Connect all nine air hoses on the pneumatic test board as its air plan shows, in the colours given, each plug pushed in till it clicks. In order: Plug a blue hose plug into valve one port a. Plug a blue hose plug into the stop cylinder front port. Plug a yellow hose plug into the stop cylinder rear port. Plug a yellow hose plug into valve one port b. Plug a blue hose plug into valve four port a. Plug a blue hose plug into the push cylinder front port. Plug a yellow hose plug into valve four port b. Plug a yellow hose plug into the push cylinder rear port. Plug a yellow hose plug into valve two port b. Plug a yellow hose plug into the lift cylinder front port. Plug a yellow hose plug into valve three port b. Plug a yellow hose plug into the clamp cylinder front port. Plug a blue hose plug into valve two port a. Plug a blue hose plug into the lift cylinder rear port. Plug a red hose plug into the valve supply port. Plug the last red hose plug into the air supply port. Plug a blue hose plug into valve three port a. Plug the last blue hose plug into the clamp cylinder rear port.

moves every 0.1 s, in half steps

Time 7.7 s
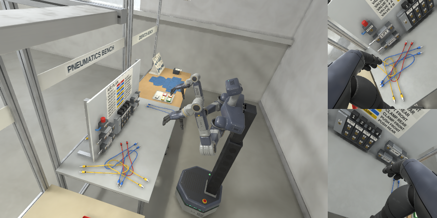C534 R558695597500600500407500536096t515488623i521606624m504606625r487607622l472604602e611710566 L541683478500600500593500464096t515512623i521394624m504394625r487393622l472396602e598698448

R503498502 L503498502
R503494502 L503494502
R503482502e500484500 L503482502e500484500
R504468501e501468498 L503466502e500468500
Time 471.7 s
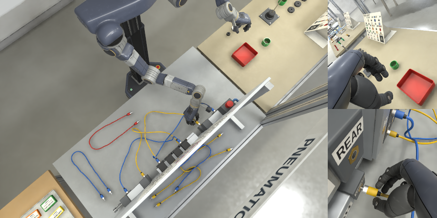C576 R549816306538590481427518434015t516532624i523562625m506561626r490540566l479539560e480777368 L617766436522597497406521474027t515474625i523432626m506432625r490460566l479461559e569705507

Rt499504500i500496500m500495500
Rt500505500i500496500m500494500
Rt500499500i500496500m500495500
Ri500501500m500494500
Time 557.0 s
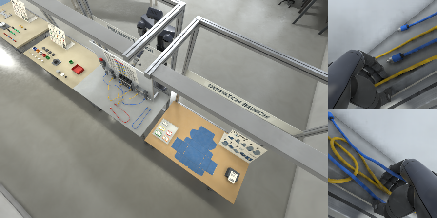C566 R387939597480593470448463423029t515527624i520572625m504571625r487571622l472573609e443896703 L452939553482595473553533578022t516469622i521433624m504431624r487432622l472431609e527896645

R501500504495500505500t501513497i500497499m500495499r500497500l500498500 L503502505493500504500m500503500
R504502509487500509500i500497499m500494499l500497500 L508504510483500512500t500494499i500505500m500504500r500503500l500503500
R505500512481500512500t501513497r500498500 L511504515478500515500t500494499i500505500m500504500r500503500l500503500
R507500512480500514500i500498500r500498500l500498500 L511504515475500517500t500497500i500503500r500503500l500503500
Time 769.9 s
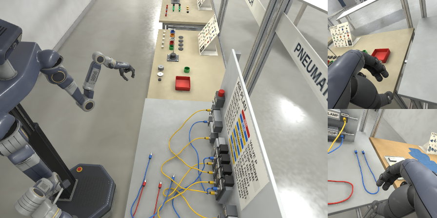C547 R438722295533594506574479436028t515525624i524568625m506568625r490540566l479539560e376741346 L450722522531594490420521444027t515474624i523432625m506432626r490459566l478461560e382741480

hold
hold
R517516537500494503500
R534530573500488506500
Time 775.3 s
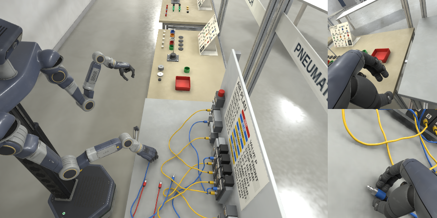C547 R489784409504599512599497484018t515530624i523565625m506563625r490540566l479539559e393737366 L450722522531594490420521444027t515474624i523432625m506432626r490459566l478461560e382741480

Rt502524492i499488496m500491496r500500497l501500497
Rt502522492i499488496m499490496r500500497
Rm499490496r500500497l501501498
Rr500500497l501500498
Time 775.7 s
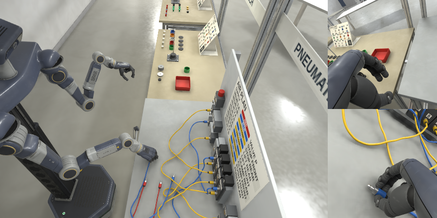C547 R489784409504599512599498484009t515537623i524561624m506561624r490540562l479540556e393737366 L450722522531594490420521444027t515474624i523432625m506432626r490459566l478461560e382741480

Ri498489497m500489496l500500498
Rr500500497l500500498
Rl500500498
hold
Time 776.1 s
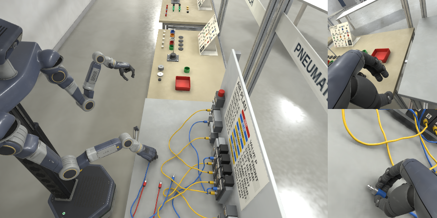C547 R489784409504599512599498484009t515536623i523561625m507560624r490540559l479540554e393737366 L450722522531594490420521444027t515474624i523432625m506432626r490459566l478461560e382741480

R497496497t502519492r500501498l500501498
R497484494
R496466490
R496446484r500501499l500501499e506498489
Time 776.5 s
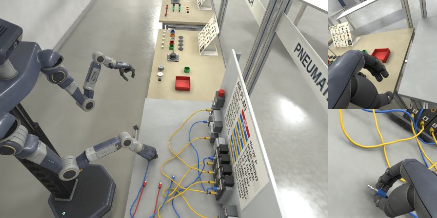C547 R488779408505599512599497484009t515537623i523561625m507561625r490541557l478541552e392737365 L450722522531594490420521444027t515474624i523432625m506432626r490459566l478461560e382741480

R496434482
R497454489
Rr499501499
R499498499
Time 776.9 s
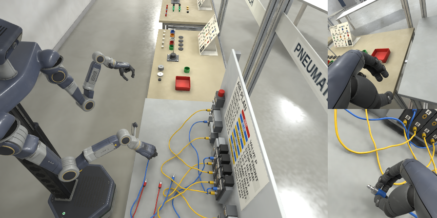C547 R488772406505599512599497484009t515537623i523561625m507561625r490542556l478542551e393737364 L450722522531594490420521444027t515474624i523432625m506432626r490459566l478461560e382741480

hold
R497494497
R494464486511500497500
R494430475524500493500
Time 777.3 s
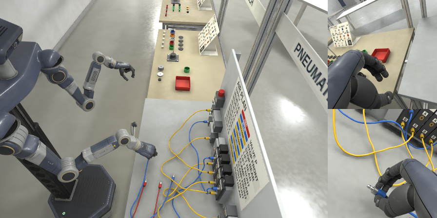C547 R488766405506598518599497484009t515537623i523561625m507561625r490542556l478542551e392737363 L450722522531594490420521444027t515474624i523432625m506432626r490459566l478461560e382741480

R494410466530500490500
R493404465530498490500
R493404465532498490500
R493404465532500490500
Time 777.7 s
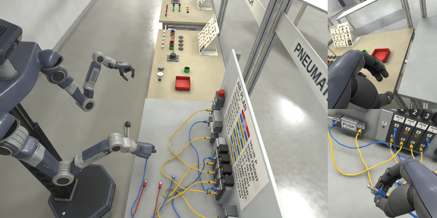C547 R487745398514590540598493483009t515537623i523561625m507561625r490542556l478542551e389739359 L450722522531594490420521444027t515474624i523432625m506432626r490459566l478461560e382741480

R493404465532500490500
R494404466532498490500
R493406465532498490500
R491404466532498490500
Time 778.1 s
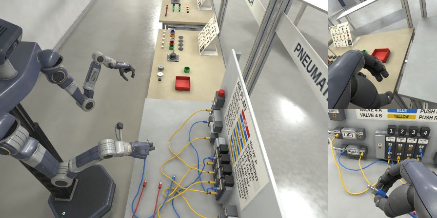C547 R486724392520577561598489481009t515537623i523561625m507561625r490542556l478542551e390738357 L450722522531594490420521444027t515474624i523432625m506432626r490459566l478461560e382741480

R493404468531496489500
R494406466531496489500
R494406466531498491500
R494406463530500490500
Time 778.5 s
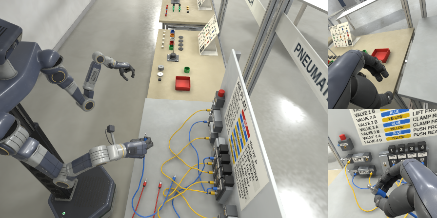C547 R485702385524559577597486480009t515537623i523561625m507561625r490542556l478542551e395736354 L450722522531594490420521444027t515474624i523432625m506432626r490459566l478461560e382741480

R493408459527502490500
R491410458524502493500
R491410455521504496500t502518493m499489494r500501500
R493412451517508497500
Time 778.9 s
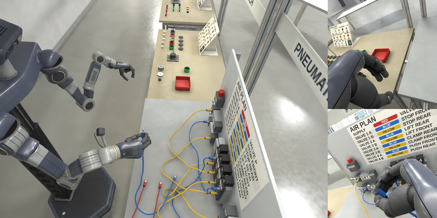C547 R484682376529543585596485475009t515536623i523561625m507560624r490542556l478542551e402731351 L450722522531594490420521444027t515474624i523432625m506432626r490459566l478461560e382741480

R493412448514510497500e539464471
R491414446513512499500
R491416443511514500500
R490416442510516501500
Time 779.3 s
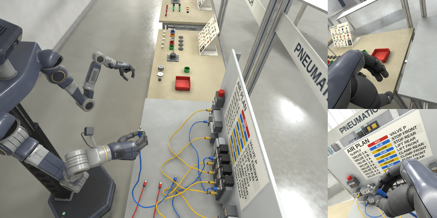C547 R484666365537536586593487466009t515536623i523561625m506560624r490543556l478542551e411722345 L450722522531594490420521444027t515474624i523432625m506432626r490459566l478461560e382741480

R490416442509516503500
R490418442508514500500
R493418442508514500500
R491418441508516500500
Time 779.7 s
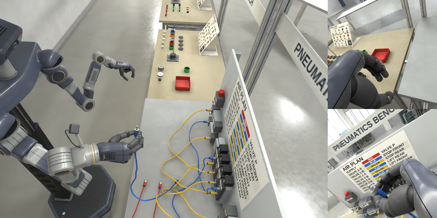C547 R483647353546531583589490455009t515536623i523561625m506560624r490543556l478542551e419709338 L450722522531594490420521444027t515474624i523432625m506432626r490459566l478461560e382741480

R490416442508516500500 L497498500
R490416442510516499500
R491416443510516499500
R490416445510516499500
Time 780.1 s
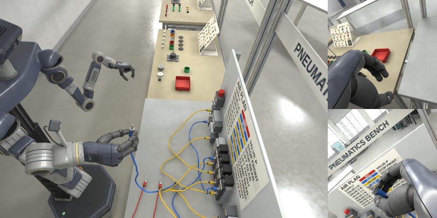C547 R481629340556525579583494444009t515536623i523561625m506560624r490543556l478542551e424694331 L450722522531594490420521444027t515474624i523432625m506432626r490459566l478461560e382741480

R488416443508518500500
R488416443507518499500
R491416443508516497500
R491418443510516496500
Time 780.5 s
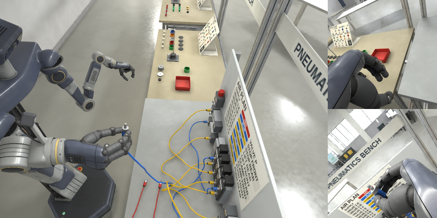C547 R480608325566519572574497433009t515536623i523561625m506560624r490543556l478542551e425678324 L450722522531594490420521444027t515474624i523432625m506432626r490459566l478461560e382741480

R490416442508518497500
R490416445508516497500e483426472
R490418448508516497500
R490428451507516496500
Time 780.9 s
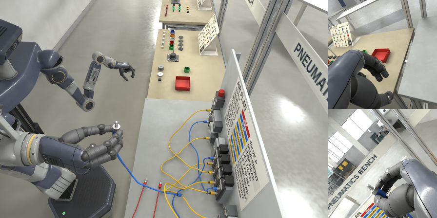C547 R479592314574514566567500425009t515536623i523561625m506560624r490543556l478542551e421662318 L450722522531594490420521444027t515474624i523432625m506432626r490459566l478461560e382741480

R491456472506510497500
R496484493
hold
hold
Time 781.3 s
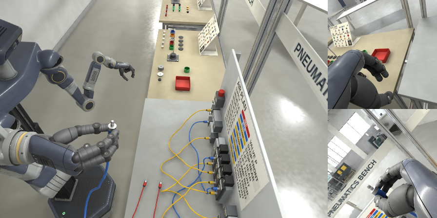C547 R479587310577511563563502423009t516536623i523561625m506560624r490543556l478542551e420657317 L450722522531594490420521444027t515474624i523432625m506432626r490459566l478461560e382741480

hold
hold
R494498503
R494498503
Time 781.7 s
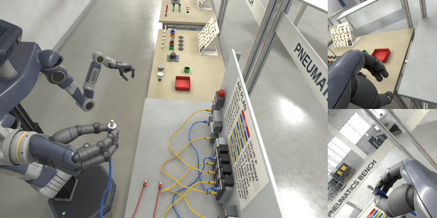C547 R479587310577511563563501423009t515536623i523561625m506560624r490543556l478542551e420657317 L450722522531594490420521444027t515474624i523432625m506432626r490459566l478461560e382741480

hold
hold
R496500501
hold
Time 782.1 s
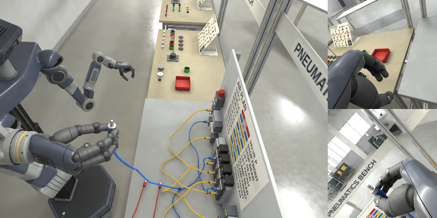C547 R479587311577511563563501423009t515536623i523561625m506560624r490543556l478542551e420657317 L450722522531594490420521444027t515474624i523432625m506432626r490459566l478461560e382741480

R496498501
hold
hold
hold
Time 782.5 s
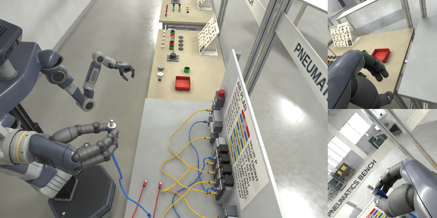C547 R478587311577511563563501423009t515536623i523561625m506560624r490543556l478542551e420657318 L450722522531594490420521444027t515474624i523432625m506432626r490459566l478461560e382741480

hold
hold
hold
hold
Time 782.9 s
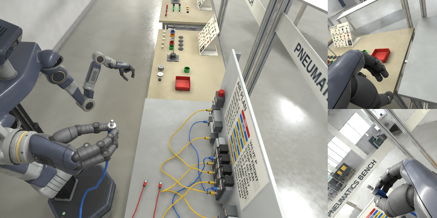C547 R478587311577511563563501423009t516536623i523561625m506560624r490543556l478542551e420657318 L450722522531594490420521444027t515474624i523432625m506432626r490459566l478461560e382741480

hold
hold
hold
hold
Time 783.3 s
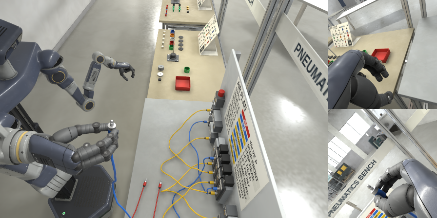C547 R478587311577511563563501423009t515536623i523561625m506560624r490543556l478542551e420657318 L450722522531594490420521444027t515474624i523432625m506432626r490459566l478461560e382741480

hold
hold
hold
hold
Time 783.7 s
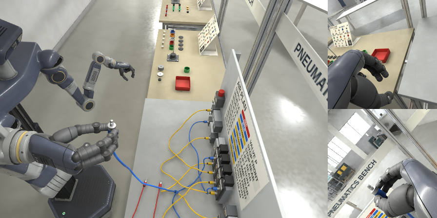C547 R478587311577511563563501423009t516536623i523561625m506560624r490543556l478542551e420657318 L450722522531594490420521444027t515474624i523432625m506432626r490459566l478461560e382741480

hold
hold
hold
hold
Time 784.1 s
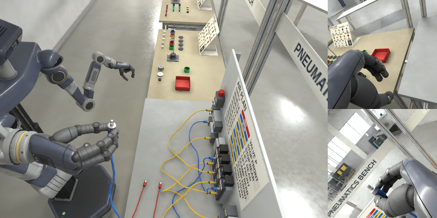C547 R478587311577511563563501423009t515536623i523561625m506560624r490543556l478542551e420657318 L450722522531594490420521444027t515474624i523432625m506432626r490459566l478461560e382741480

hold
hold
hold
hold
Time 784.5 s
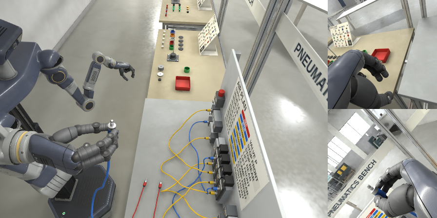C547 R478587311577511563563501423009t516536623i523561625m506560624r490543556l478542551e420657318 L450722522531594490420521444027t515474624i523432625m506432626r490459566l478461560e382741480

hold
hold
hold
hold
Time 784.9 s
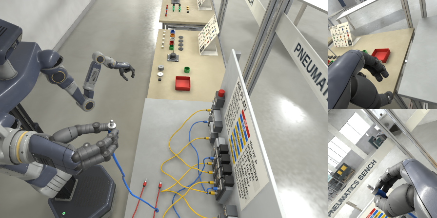C547 R478587311577511563563501423009t515536623i523561625m506560624r490543556l478542551e420657318 L450722522531594490420521444027t515474624i523432625m506432626r490459566l478461560e382741480

hold
hold
hold
hold
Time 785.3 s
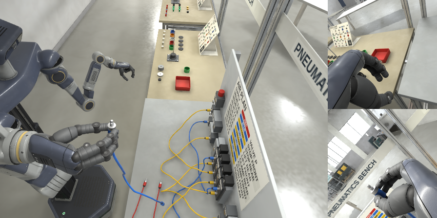C547 R478587311577511563563501423009t516536623i523561625m506560624r490543556l478542551e420657318 L450722522531594490420521444027t515474624i523432625m506432626r490459566l478461560e382741480

hold
hold
hold
hold
